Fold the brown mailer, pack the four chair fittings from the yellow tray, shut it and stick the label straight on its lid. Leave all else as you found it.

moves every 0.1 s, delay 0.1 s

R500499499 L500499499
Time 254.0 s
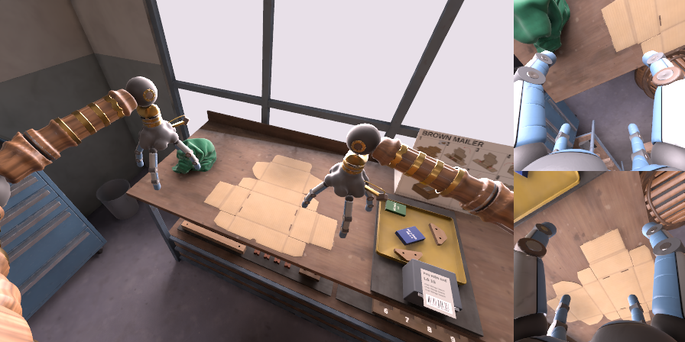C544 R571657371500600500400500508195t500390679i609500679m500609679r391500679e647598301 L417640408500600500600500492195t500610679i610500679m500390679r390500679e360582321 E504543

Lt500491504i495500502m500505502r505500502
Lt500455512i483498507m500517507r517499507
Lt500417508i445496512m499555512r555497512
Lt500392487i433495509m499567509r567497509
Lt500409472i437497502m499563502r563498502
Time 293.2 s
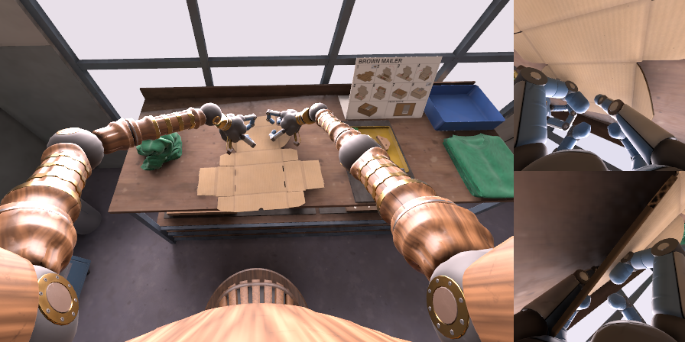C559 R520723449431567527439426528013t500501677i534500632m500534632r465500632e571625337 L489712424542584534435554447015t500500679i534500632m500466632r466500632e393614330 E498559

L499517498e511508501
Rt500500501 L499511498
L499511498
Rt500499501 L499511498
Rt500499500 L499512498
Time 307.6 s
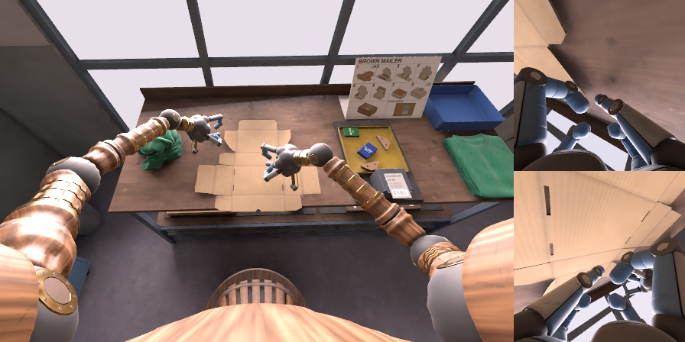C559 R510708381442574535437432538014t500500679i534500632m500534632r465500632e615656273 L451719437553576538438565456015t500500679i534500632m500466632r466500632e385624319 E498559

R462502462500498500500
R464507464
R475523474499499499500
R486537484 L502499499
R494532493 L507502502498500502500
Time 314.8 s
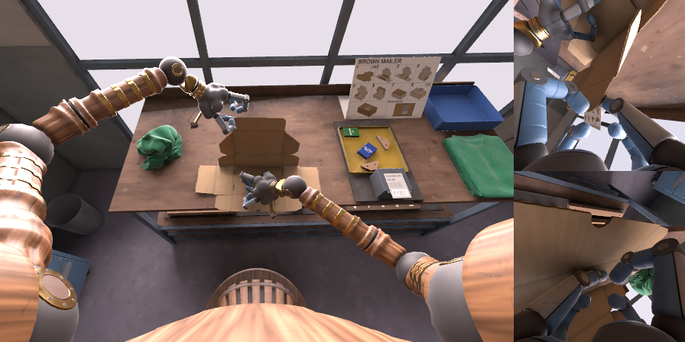C559 R492725363441573534436432537006t500508673i534500632m500534632r465500632e609662267 L484659401567575500425567501014t500499678i534500632m500466632r466500632e371598324 E498559

L500502451t500499500e479505476
L500505452t500501500e481506476
Rt500456518 L501509453e483507477
L501512454t500501500e485508477
L500516455e486510476
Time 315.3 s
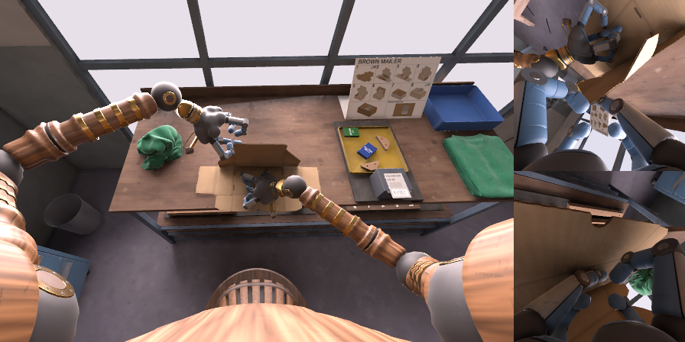C559 R493725363441573534436432537006t500508673i534500632m500534632r465500632e609662268 L484662373567574500426567501015t500500678i534500632m500466632r466500632e357602307 E498559

L500517458t500499500e488511477
L501514469t500499500e493509484
L501510481
L501509486t500501501
L501510486
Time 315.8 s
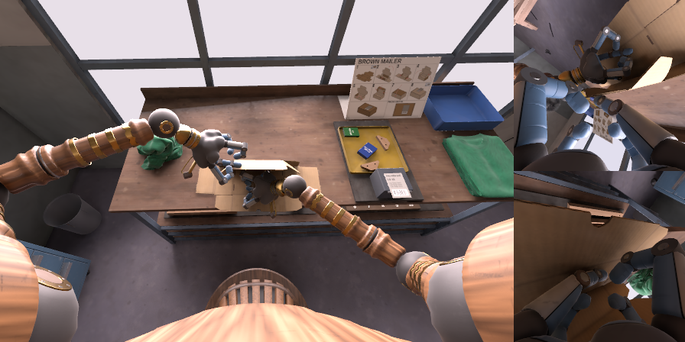C559 R493725363441574534436432537006t500508673i534500632m500534632r465500632e609662268 L484669358567574500426567501013t500498678i534500632m500466632r466500632e352606298 E498559

L501509486t500502501
L501506491t500502501
L501493511
L502480532t500504502e509487524
Rt500457518 L502476546t500503502e513484531
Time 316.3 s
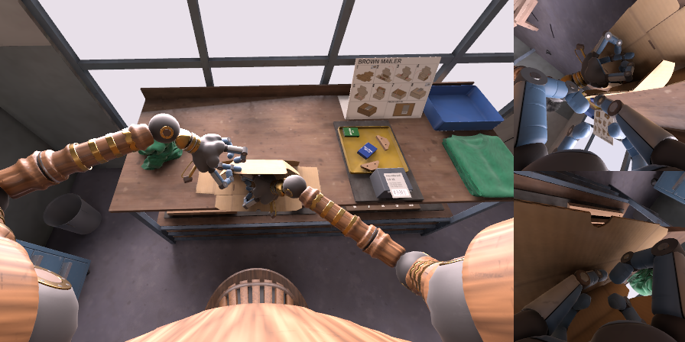C559 R493725364442574534436432537007t500508673i534500632m500534632r465500632e609662268 L484668361567574499426567501014t500499678i534500632m500466632r466500632e353605301 E498559

L503478549t500503501e516487531
L502482550t500502501e518491529
L501486550501500500500e520493528
L501491551e522494528
Rt500457518 L502495552e525496528
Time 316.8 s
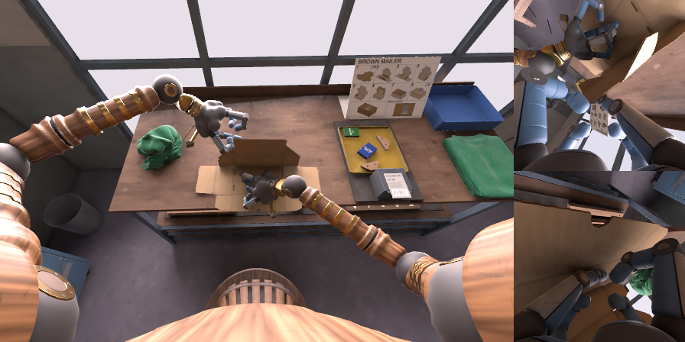C559 R493725363441574534436432537006t500508673i534500632m500534632r465500632e609662268 L484659389567574498426567501017t500502680i534500632m500466632r466500632e364600317 E498559

L502500552t500499500e528499527
L501505551t500499499e530500526
L501510551501498500500t500498499e532502525
L502514550501496500500e533503523
L501519548501492501500e531505519
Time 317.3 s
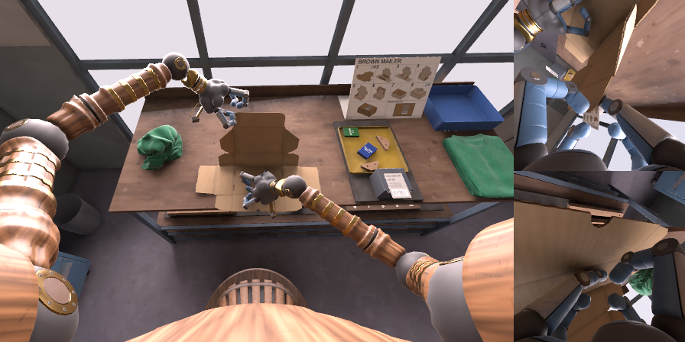C559 R492725363441574534436432537006t500508673i534500632m500534632r465500632e609662268 L485662417568574499426568500015t500500679i534500632m500466632r466500632e381600331 E498559

L500524546501489501500e529508514
Rt500458518 L499528543502487499500e527512511
L496530540502486498500e524514507
L484529534502486498500
Rt500456518 L470527527502488499500
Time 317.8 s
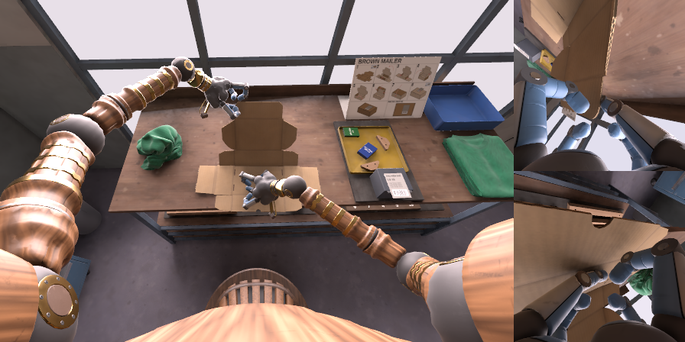C559 R492725363441573534436432536005t500509673i534500632m500534632r465500632e609662267 L482677441568572514430569484015t500500679i534500632m500466632r466500632e395606336 E498559

Rt500455518 L456519518502491499500
L453511509501495500500e492505493
L469505503e494498497
Rt500456518 L491501500
Rt500457518
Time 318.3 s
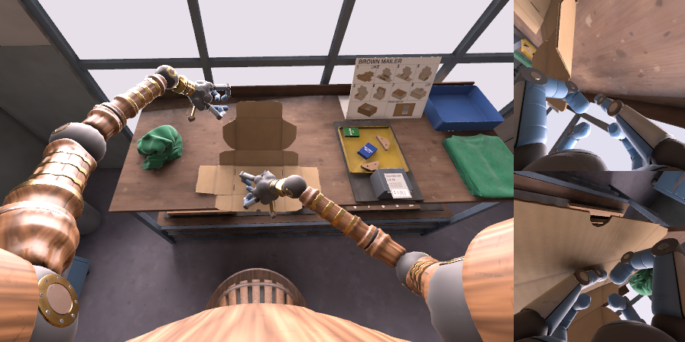C559 R493725363442574534436433537007t500507673i534500632m500534632r465500632e609662268 L465683446568571520432570480015t500500679i534500632m500466632r466500632e393608334 E498559

Rt500458518
L501500499500499500500
hold
R505507497499502499500 L501497494500497501500
R506496494500504500500t500456518 L502493484500493501500
